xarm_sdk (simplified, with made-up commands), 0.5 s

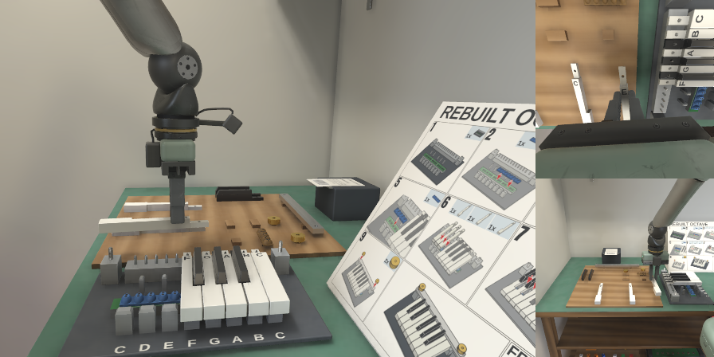R 258 -339 76, 0 0 -100, -100 -7 0, 13. Base. Camera -345 -347 262, 95 -22 -21, -21 -98 4
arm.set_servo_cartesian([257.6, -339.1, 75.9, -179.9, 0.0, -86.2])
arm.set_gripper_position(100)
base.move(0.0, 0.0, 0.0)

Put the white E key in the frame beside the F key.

arm.set_servo_cartesian([196.6, -339.1, 95.3, -180.1, -0.1, -39.2])
arm.set_gripper_position(1)
base.move(0.1, 0.0, 0.0)
